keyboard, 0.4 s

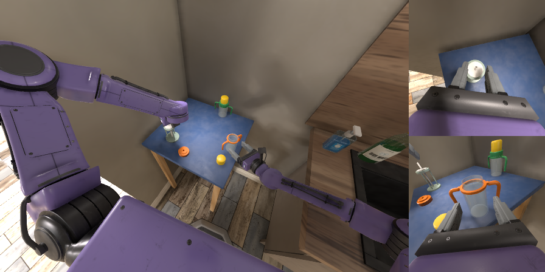R 168 588 381, -48 24 85, 87 0 49, 72. L -180 486 480, -39 74 54, 81 1 58, 40. Base. Head 22 52. Camera 648, 0 79 61, 100 0 0

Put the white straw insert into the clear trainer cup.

R> a19 f11 w31 L> a6 f27 w9
